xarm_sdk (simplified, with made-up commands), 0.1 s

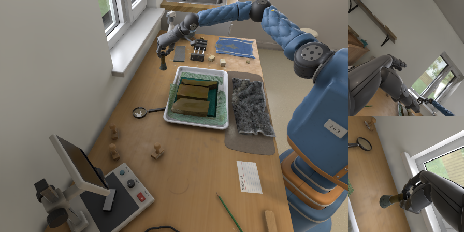R 357 -825 171, -2 -39 -92, 95 -29 11, 7, tips 16 30 123, 25 63 125, 6 45 63, -14 43 56. L 402 173 387, -30 -95 9, -92 26 -28, 96, tips 17 13 122, 29 -106 123, 6 -107 125, -18 -107 121. Camera 878 -19 705, -42 -55 -72, -81 58 2
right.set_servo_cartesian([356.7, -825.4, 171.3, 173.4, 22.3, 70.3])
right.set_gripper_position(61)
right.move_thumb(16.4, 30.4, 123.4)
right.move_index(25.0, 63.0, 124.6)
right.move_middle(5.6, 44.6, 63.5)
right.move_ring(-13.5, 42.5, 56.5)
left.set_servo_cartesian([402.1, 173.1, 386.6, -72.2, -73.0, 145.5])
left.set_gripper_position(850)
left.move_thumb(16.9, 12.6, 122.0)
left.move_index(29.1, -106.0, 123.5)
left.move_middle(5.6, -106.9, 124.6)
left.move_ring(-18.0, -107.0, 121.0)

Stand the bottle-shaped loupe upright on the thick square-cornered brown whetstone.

right.set_servo_cartesian([344.4, -771.3, 169.2, 173.5, 21.7, 73.3])
right.set_gripper_position(0)
right.move_thumb(19.6, 43.5, 120.0)
right.move_index(24.0, 50.3, 120.4)
right.move_middle(5.6, 44.7, 63.4)
right.move_ring(-13.4, 42.1, 56.7)
left.set_servo_cartesian([402.4, 173.2, 386.7, -72.2, -72.9, 145.5])
